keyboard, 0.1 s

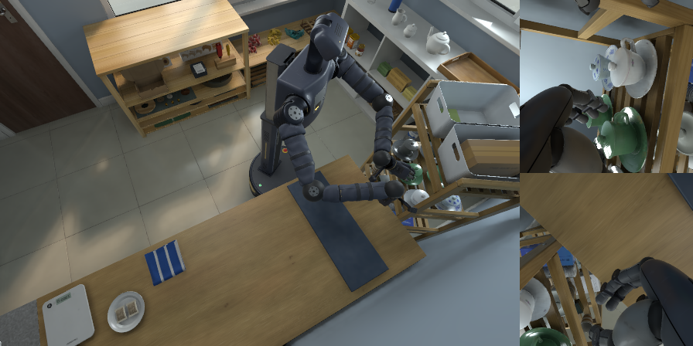R 643 1082 440, 71 50 50, -40 87 -29, 24, tips 15 27 125, 24 66 125, 6 67 125, -10 40 66, -21 39 59. L 717 1120 573, 42 81 42, -78 8 63, 91, tips 15 7 125, 21 -99 125, 4 -100 126, -13 -100 122, -28 -100 104. Base. Camera 1201, 1 89 45, 100 -1 0

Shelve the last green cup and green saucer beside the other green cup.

L> a14 r8 s3 k2 e2 j3
